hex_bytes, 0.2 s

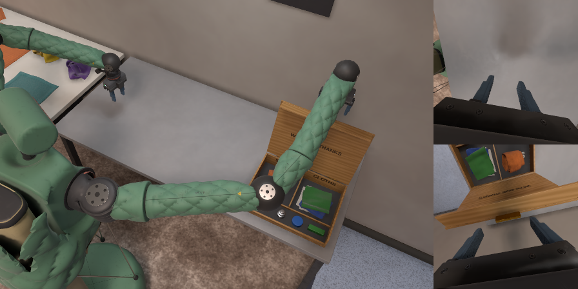R 495 1009 1024, 9 98 19, -89 -1 46, 100. L -447 1295 1351, 0 100 0, 57 0 82, 50. Base. Camera 2258, 3 78 63, 100 -4 0

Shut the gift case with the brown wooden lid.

7358168B880589781317F8058098088008008008BE800800800
